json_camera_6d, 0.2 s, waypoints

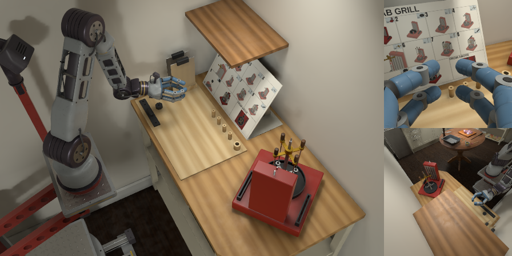R -42 -163 1713, 96 0 27, 17 78 -60, 18, tips 18 -17 146, 18 17 147, -18 17 147, -18 -17 146. Base. Camera 1421, -5 -64 -77
{"arm": {"position": [-0.042, -0.163, 1.713], "rotation": [0.213, -0.622, -0.753, 0.167, 0.783, -0.600], "gripper": 0.018, "thumb": [0.018, -0.017, 0.146], "index": [0.018, 0.017, 0.147], "middle": [-0.018, 0.017, 0.147], "ring": [-0.018, -0.017, 0.146]}, "base": [0.000, 0.000, 0.000]}

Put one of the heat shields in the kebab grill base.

{"arm": {"position": [-0.110, -0.206, 1.781], "rotation": [0.167, -0.639, -0.751, 0.229, 0.766, -0.601], "gripper": 0.018, "thumb": [0.018, -0.017, 0.146], "index": [0.018, 0.017, 0.146], "middle": [-0.018, 0.017, 0.147], "ring": [-0.018, -0.017, 0.146]}, "base": [0.001, 0.000, 0.000]}
